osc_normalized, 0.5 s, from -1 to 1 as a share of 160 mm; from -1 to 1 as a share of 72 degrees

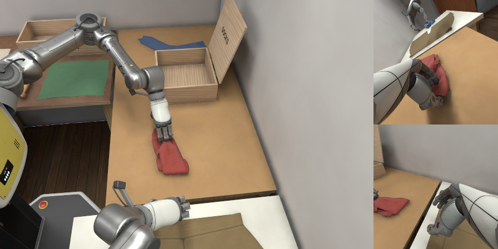R 600 -171 931, -3 47 -88, 100 6 0, 53, tips 13 16 134, 25 85 135, 6 85 135, -11 86 131. L 589 186 817, 2 -4 -100, -25 97 -5, 36, tips 14 -25 134, 25 -77 135, 7 -76 135, -12 -74 132. Base. Camera 621 -522 1697, 7 65 -76, 100 -9 1

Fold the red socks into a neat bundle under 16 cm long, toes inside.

[0.000, 0.000, 0.000, 0.000, 0.000, 0.000, -0.02, 0.000, 0.000, 0.000, 0.000, 0.000, 0.000, 0.000, 0.000, 0.000, 0.000, 0.000, 0.000, 0.009, -0.039, 0.000, 0.000, 0.000, 0.000, 0.54, 0.005, -0.030, 0.000, 0.001, 0.039, -0.001, 0.000, 0.037, 0.001, 0.000, 0.055, -0.002, 0.000, 0.000, 0.000]
